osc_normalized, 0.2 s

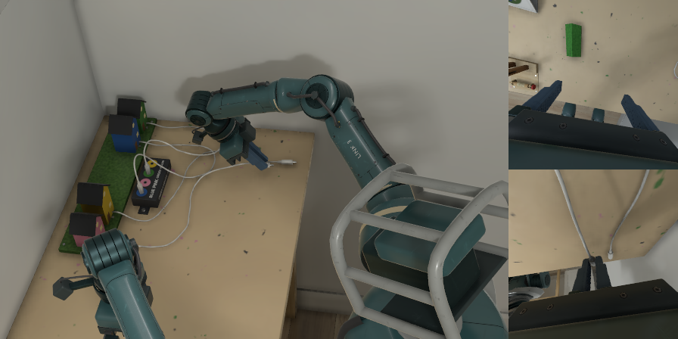R 379 -547 850, -57 -8 -82, 12 -99 1, 11. L 495 26 1041, 0 0 -100, 0 -100 0, 110. Base. Camera 132 637 2134, 15 -66 -73, -99 -16 -5

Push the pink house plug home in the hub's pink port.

[0.202, 0.058, 0.164, 0.007, -0.292, -0.022, 0.99, 0.000, 0.000, 0.000, 0.000, 0.000, 0.000, -1.00, 0.000, 0.000, 0.000]
